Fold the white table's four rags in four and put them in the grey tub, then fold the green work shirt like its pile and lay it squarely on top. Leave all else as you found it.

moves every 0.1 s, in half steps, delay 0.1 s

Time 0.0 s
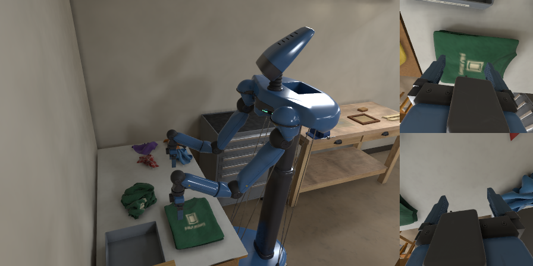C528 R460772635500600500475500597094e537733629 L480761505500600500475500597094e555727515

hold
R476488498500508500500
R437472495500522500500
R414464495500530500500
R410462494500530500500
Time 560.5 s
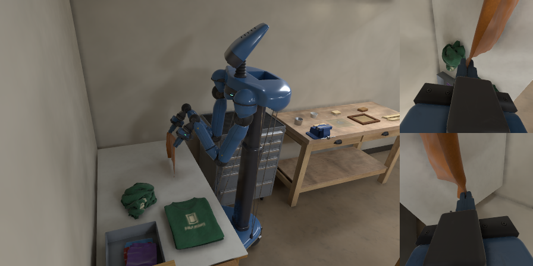C528 R450739689446583486420444480002e540745691 L465732628444581486579558520006e544740603

hold
hold
hold
hold
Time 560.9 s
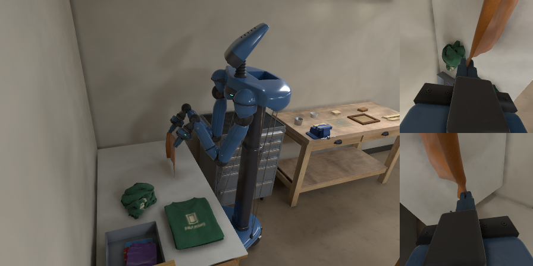C528 R450739689446583486420444480002e540745691 L465732628444581486579558520006e544740603

hold
R493520499 L494520498501498496500
R483540496503498497500 L485540496502498491500
R474542494503498493500 L475542493503500490500
R466536491504500488500 L466536491503500487500
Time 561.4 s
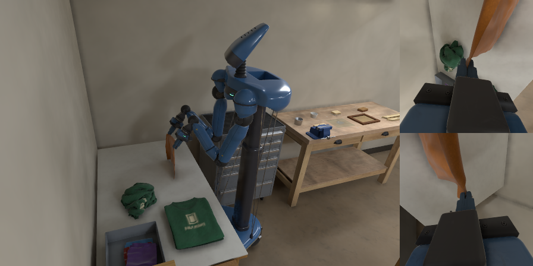C528 R448743689447583487419445479002e541745691 L464736627447583486581555521006e544740602

R462534490503500487500 L461532491503500487500
R460532489503500487500 L459532490504500488500
R462530490503500487500 L462530490504500488500
R464528491503500490500 L464530491504500488500
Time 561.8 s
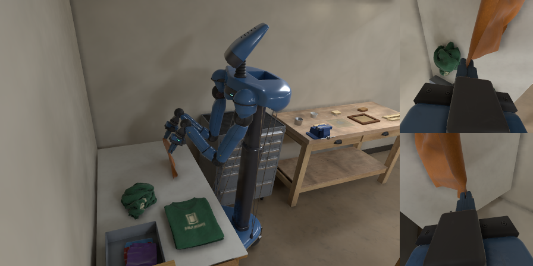C528 R440751687455588489414453478002e532744691 L455744625455588488586547522006e539739602

R465528492503500490500 L464530491503500490500
R465528492503500490500 L462530490503500490500
R466528491503500490500 L464530491503500490500
R465528489502500488500 L462530490502500488500
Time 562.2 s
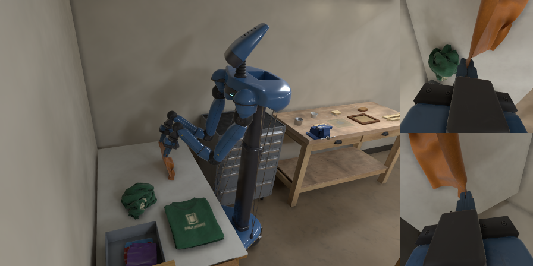C528 R432758685463592491411462477002e523743690 L447751623463592490590538523005e532736601

R464528491502500488500 L463530488502500488500
R464528491503500490500 L464530491503500490500
R464528491503500490500 L464530491502500491500
R464528491502500491500 L462528490502500491500
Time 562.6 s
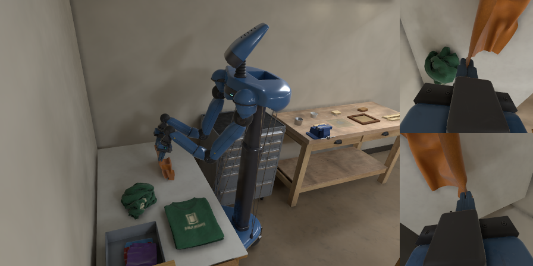C528 R423764683471595493408470476002e514741690 L438758621471596492592530524006e525733601

R464526491503500493500 L462528490503500493500
R466526491503500493500 L461528491503500493500
R465528489502500491500 L460528489502500491500
R464528491502500491500 L462528490502500491500
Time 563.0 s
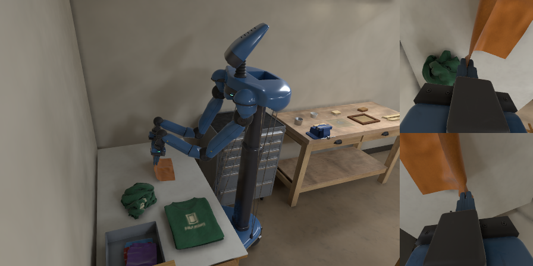C528 R415771681478597495406477475002e505737688 L430765619478597494594523525005e517728601

R464526491502500491500 L461528491503500493500
R465524492501500493500 L464524491503500493500
R478514495501500496500 L478514495
hold
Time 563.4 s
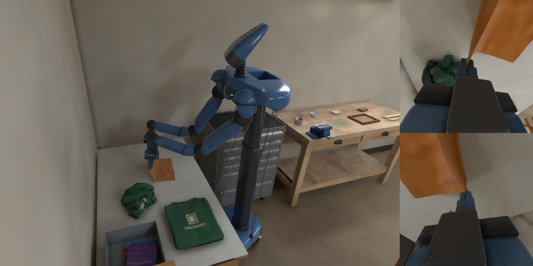C528 R407777679485599496404484475002e495732687 L421771617485599496596515525006e507720600

hold
hold
R503498500
hold
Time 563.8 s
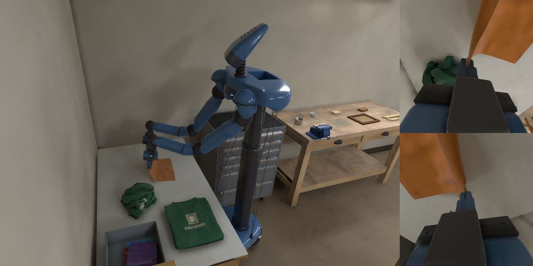C528 R406778678485599496404484475002e494731687 L420772617485599496596516525005e507720600

R498502499
R496500499
hold
hold
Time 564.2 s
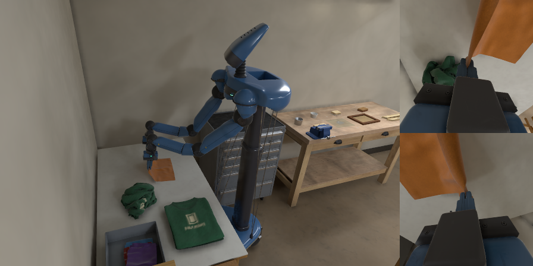C528 R406778678485599496404485475002e494731687 L420772616485599496596515525005e507720600

hold
hold
hold
hold
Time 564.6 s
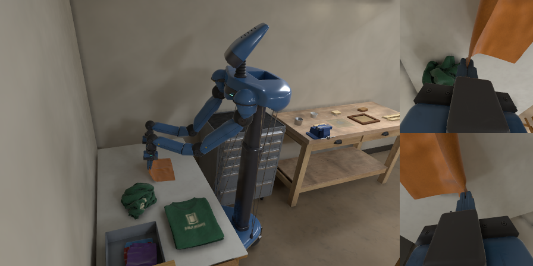C528 R406778678485599496404484475002e494731687 L420772617485599496596515525006e507720600

hold
hold
hold
hold
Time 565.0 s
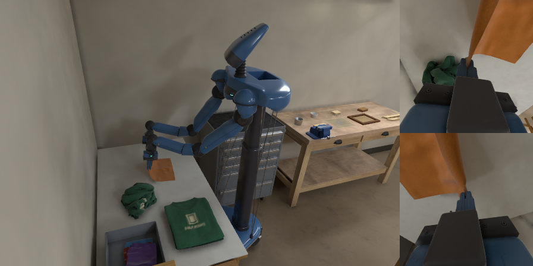C528 R406778678485599496404485475002e494731687 L420772616485599496596515525005e507720600

hold
hold
hold
hold
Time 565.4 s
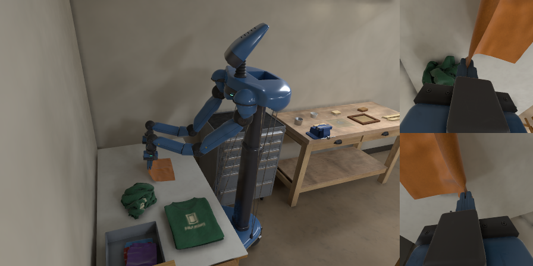C528 R406778678485599496404485475002e494731687 L420772616485599496596516525005e507720600

hold
hold
hold
R513514503 L513514500499502502500
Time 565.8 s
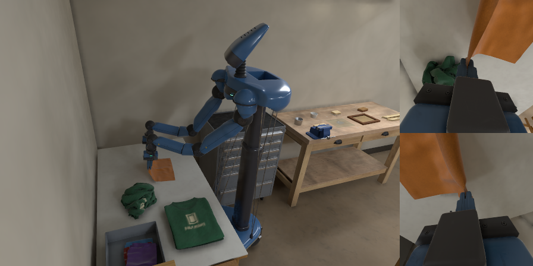C528 R406778678485599496404485475002e494731687 L420772617485599496596516525005e507720600

R526528506500502500500 L526528503499502504500
R532526508 L533528506499500507500
R534516509 L538518507498500509500
R535512511 L541512510498500509500
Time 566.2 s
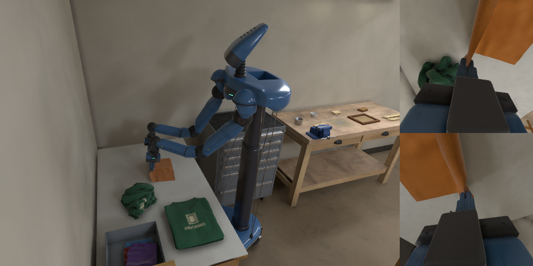C528 R410782679485599496404484476002e498734687 L425776617482598495595518524005e513725600

R535510511 L542512511498500509500
R534508509 L542512508497500507500
R532510508 L541514510498500506500
R532512508 L539516509499500507500
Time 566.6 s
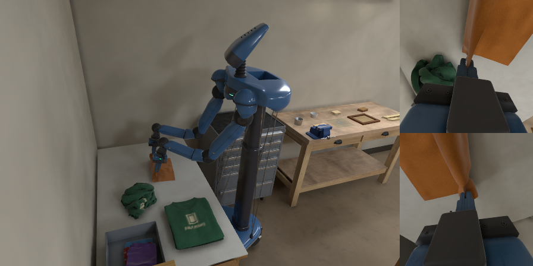C528 R418784682485599496404484476002e506738688 L434779619475597494594525524005e524733600

R531514510 L538520507498500509500
R529518508501500498500 L536524509498500509500
R529520508 L534526509498500509500
R529520508 L533528506497500510500
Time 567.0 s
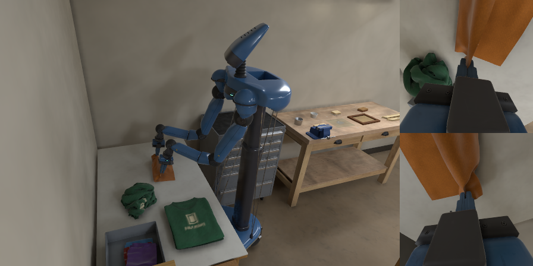C528 R425788683485599497404485476002e513740689 L442784621470595492592531523005e535738598

R528522507 L533528506498500509500
R528522507 L532530508498500509500
R528522507 L531530507498500509500
R528524507 L531532507498500509500
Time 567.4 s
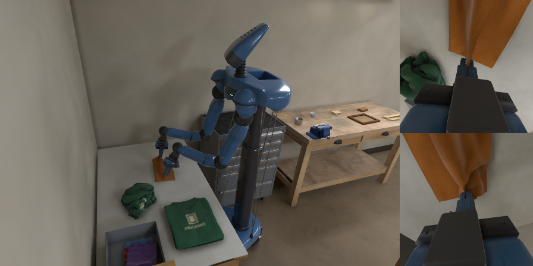C528 R431793685485599497404485476002e519742690 L450790623463592490590538523005e544741596

R523524506 L528530507498500509500
R515516504 L517518504
hold
hold
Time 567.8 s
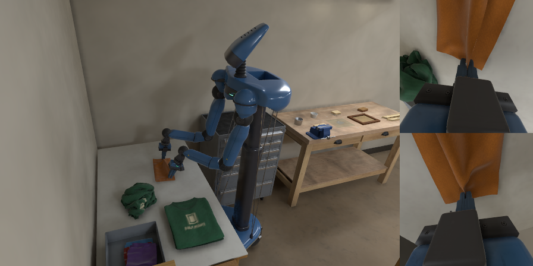C528 R436797686485599497404485476002e524743690 L455796624458590489587544522005e551743594

hold
hold
hold
hold
